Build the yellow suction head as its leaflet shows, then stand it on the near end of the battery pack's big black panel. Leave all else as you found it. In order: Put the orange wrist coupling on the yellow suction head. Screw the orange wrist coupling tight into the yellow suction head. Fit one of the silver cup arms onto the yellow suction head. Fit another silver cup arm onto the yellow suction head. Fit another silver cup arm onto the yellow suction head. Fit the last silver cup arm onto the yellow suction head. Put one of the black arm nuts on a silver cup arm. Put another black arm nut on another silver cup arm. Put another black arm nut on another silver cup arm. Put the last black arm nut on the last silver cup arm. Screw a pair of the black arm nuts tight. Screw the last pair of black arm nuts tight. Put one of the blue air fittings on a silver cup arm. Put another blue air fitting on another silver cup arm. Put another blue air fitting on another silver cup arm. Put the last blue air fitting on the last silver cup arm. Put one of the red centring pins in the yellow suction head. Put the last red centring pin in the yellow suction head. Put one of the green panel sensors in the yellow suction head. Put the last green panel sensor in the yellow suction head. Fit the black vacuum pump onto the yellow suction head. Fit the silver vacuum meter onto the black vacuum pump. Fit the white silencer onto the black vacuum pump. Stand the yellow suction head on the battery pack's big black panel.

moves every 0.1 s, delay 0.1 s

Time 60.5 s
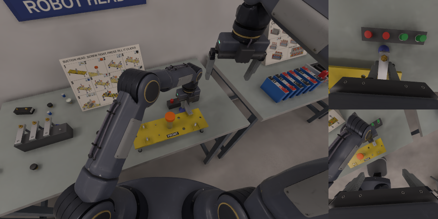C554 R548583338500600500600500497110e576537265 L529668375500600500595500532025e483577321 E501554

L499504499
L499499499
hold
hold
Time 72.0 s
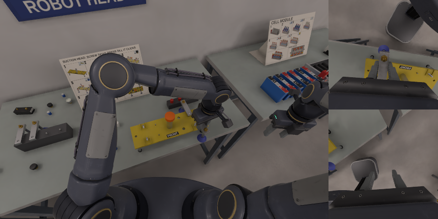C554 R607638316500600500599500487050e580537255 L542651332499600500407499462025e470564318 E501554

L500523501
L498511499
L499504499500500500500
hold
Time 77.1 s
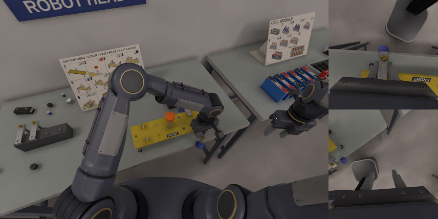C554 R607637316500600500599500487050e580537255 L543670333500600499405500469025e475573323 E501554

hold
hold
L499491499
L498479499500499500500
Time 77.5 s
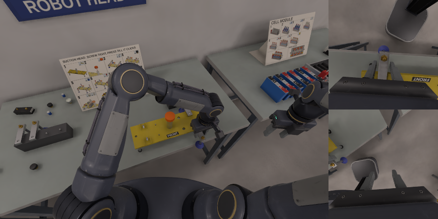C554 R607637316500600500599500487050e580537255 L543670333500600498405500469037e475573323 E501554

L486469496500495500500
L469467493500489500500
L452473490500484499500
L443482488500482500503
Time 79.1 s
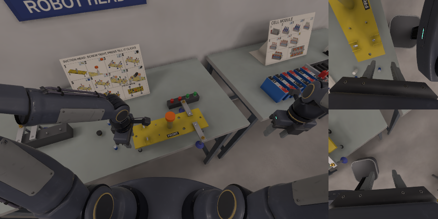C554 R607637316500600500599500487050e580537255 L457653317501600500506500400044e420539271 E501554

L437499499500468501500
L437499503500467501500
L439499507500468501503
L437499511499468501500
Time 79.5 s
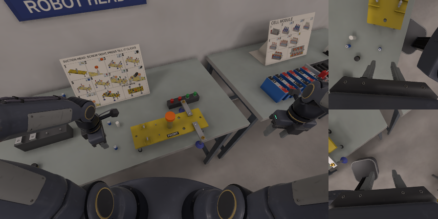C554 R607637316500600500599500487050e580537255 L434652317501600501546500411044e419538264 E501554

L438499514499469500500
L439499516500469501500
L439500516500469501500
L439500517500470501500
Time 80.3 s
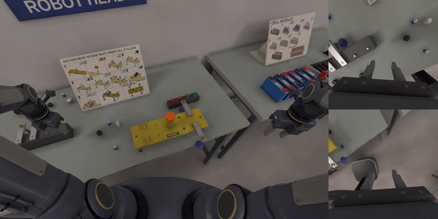C554 R607637316500600500599500487050e580537255 L381652330500600500598500481047e411544277 E501554

L440501517501477501500
L441502516500479500500
L446505515500482500500
L453509513500486501500
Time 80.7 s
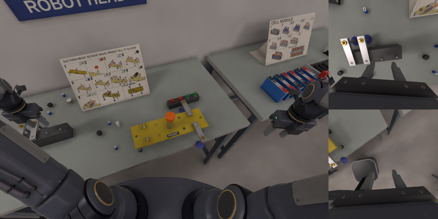C554 R607637316500600500599500487050e581537255 L353653339501600500598499519047e400558291 E501554

L465511509501490501500
L480512505501494501500
L491509502501496501500
L497503500
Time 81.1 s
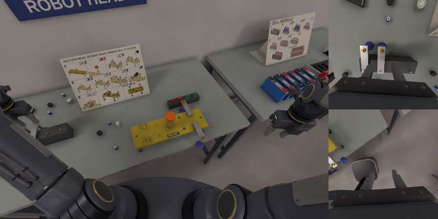C554 R607637316500600500599500487050e581537255 L341657342500600500595500531047e395567295 E501554

hold
hold
hold
hold
L502499500
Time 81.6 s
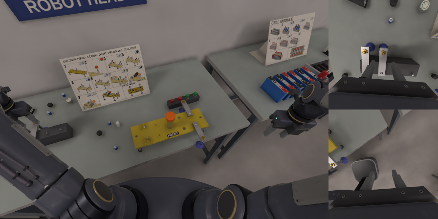C554 R607637316500600500599500487050e581537255 L340658343500600500594500533047e394568296 E501554

hold
L502499499
hold
hold
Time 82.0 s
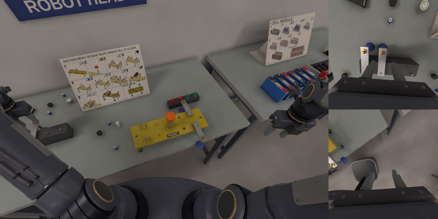C554 R607637316500600500599500487050e581537255 L340658343500600500594500533047e394567296 E501554

L499512499
L498524498
L498528498
L499522499
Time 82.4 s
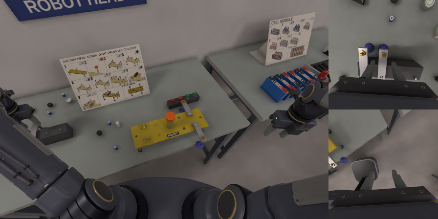C554 R607637316500600500599500487050e581537255 L339666343500600500594500533047e392571297 E501554

L500512499500500500500
hold
hold
L501499499500499500460
L501499499500499500460
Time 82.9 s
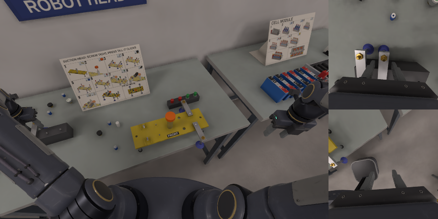C554 R607637316500600500599500487050e581537255 L339670343500600500594500533047e392573298 E501554

L501499499500500500460
hold
hold
L500499499500500500465
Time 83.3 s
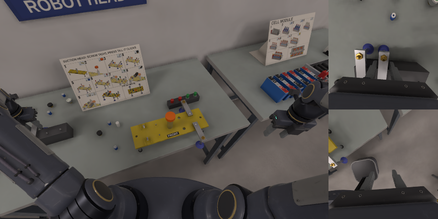C554 R607637316500600500599500487050e581537255 L339670343500600500594500533026e392573298 E501554

hold
hold
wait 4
L501486499
L502472499
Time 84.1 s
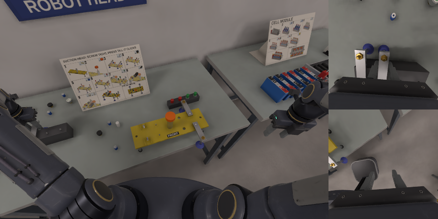C554 R607637316500600500599500487050e581537255 L339668342500600500594500533025e392572298 E501554

L507456500
L516448501
L532449503
L546460504
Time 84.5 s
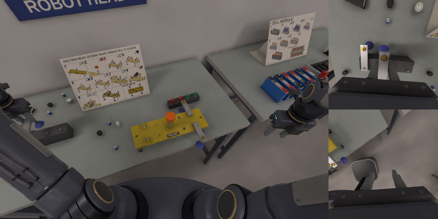C554 R607637316500600500599500487050e581537255 L346649343500600500594500533025e399560293 E501554

L556473506e525470483
L561485506
L563495506500501499500
L564500506
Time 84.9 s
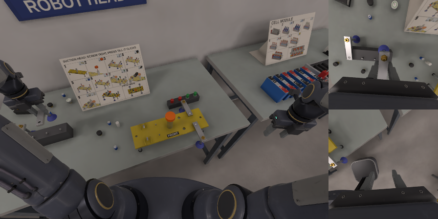C554 R607637316500600500599500487050e581537255 L371641346500600500594500533025e409549286 E501554

L564503505
L565504506
L563504506500501500500
L565504507
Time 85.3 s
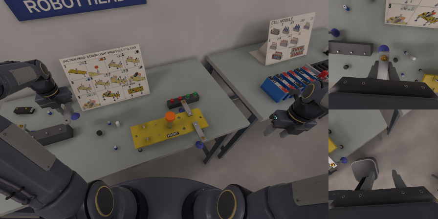C554 R607637316500600500599500487050e580537255 L398643349500600500595500532025e416544284 E501554

L564504506
L564504506
L563504506
L564505506
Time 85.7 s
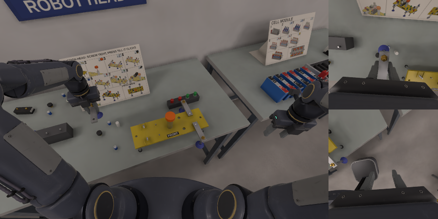C554 R607637316500600500599500487050e580537255 L422645351500600500595500532025e421543286 E501554

L563506506
L564507506
L564510506
L561514506500501499500
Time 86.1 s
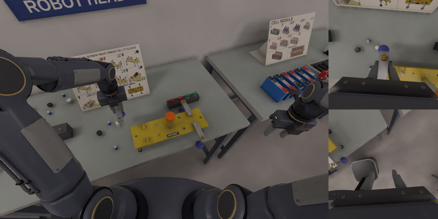C554 R607637316500600500599500487050e580537255 L452649355499600500595501532025e432544295 E501554

L552520504
L539525503
L521525502
L506520500
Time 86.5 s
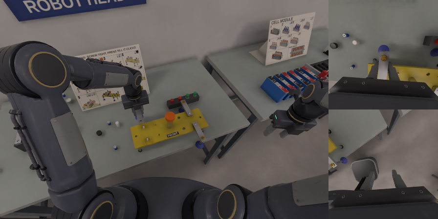C554 R607637316500600500599500487050e580537254 L470659356500600499595500531025e441549305 E501554

L500511499
L499503499
hold
hold
hold
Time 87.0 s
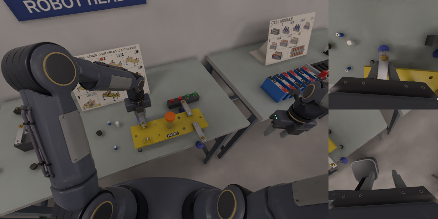C554 R607637316500600500599500487050e580537255 L470662356500600500595500531025e442550306 E501554

L499499499
L498499499
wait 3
L500500498
L500501498
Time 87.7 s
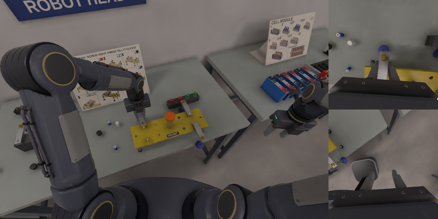C554 R607637316500600500599500487050e580537255 L470662356500600500595500531025e442550306 E501554

L500503498
L500504498
L499505499
L499505499
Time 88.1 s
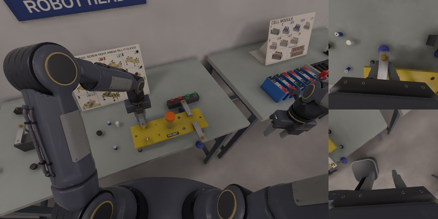C554 R607637316500600500599500487050e580537255 L470664356500600500595500531025e442550307 E501554

L499505499
L500505499
L500505499
L499505499
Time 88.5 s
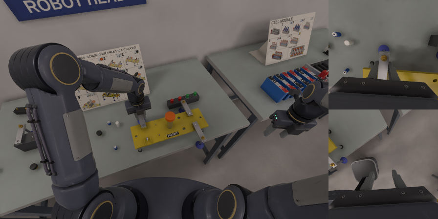C554 R607637316500600500599500487050e580537255 L470667356500600500595500531025e443551309 E501554

L499504499
L499504499
L499505499
L499505499
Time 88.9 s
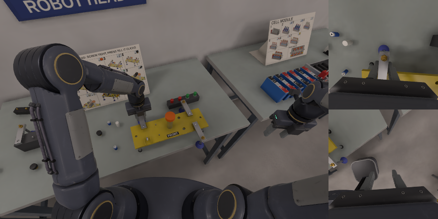C554 R607637316500600500599500487050e580537255 L470669356500600500595500531025e444553310 E501554

L500503499
L499499499
hold
hold
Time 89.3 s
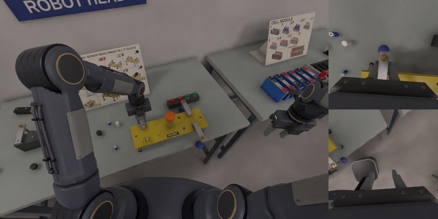C554 R607637316500600500599500487050e580537255 L470670356500600500595500531025e444553310 E501554

L500499499
hold
hold
L499499499500500500512
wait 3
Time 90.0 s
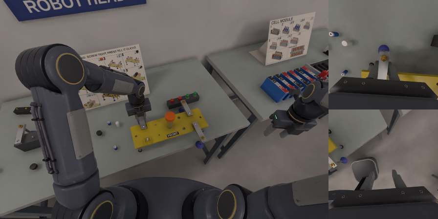C554 R607637316500600500599500487050e580537255 L470670356500600500595500531030e444553310 E501554

L500496499
L499485499
L493474498
L475468496
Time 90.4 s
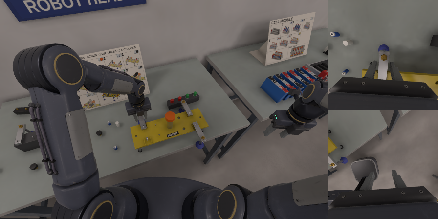C554 R607637316500600500599500487050e580537254 L469665356500600500595500531037e442550306 E501554

L457472493500500500503
L444479492
L439488491
L435493491
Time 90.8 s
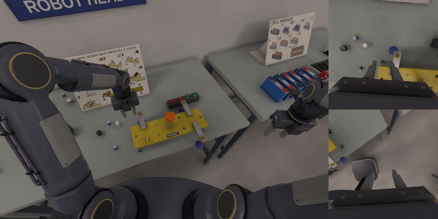C554 R607637316500600500599500487050e580537255 L451655353500600500595500531038e430545296 E501554

L435496491
L437498491
L437498491500500501503
L436498490
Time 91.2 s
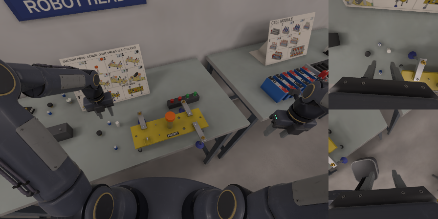C554 R607637316500600500599500487050e580537255 L424654350500600500595500531043e421545290 E501554

L437499490
L436498491500499500500
L436498491
L436499491
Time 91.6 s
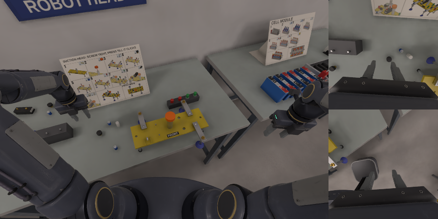C554 R607637316500600500599500487050e580537255 L400653347500600500595500531043e415546287 E501554

L437499491500500501503
L438498491
L436498490
L438499491501499500500
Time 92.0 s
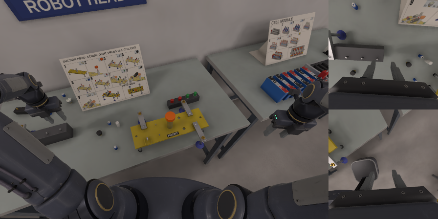C554 R607637316500600500599500487050e580537255 L370653343500600500595500531046e405553289 E501554

L437499491
L436501491
L438503491
L445506492
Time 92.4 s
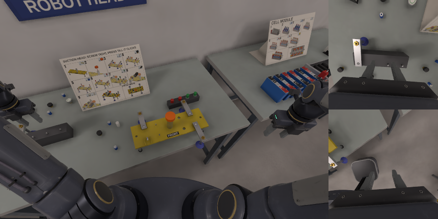C554 R607637316500600500599500487050e581537255 L343653340501600500595499532046e394565292 E501554

L456508493
L470511495
L484510497
L493506499
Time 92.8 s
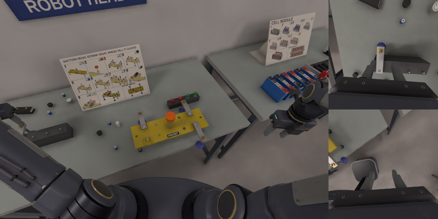C554 R607637316500600500599500487050e581537255 L326657338501600500595499532046e387576295 E501554

hold
hold
hold
hold
hold
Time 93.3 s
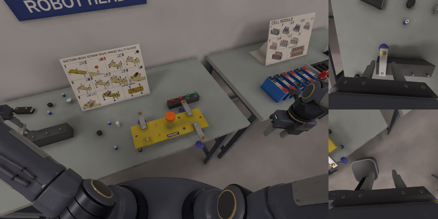C554 R607637316500600500599500487050e581537255 L325658338500600500595500532046e386577295 E501554

L502498499
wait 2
L501499499
hold
L501503499
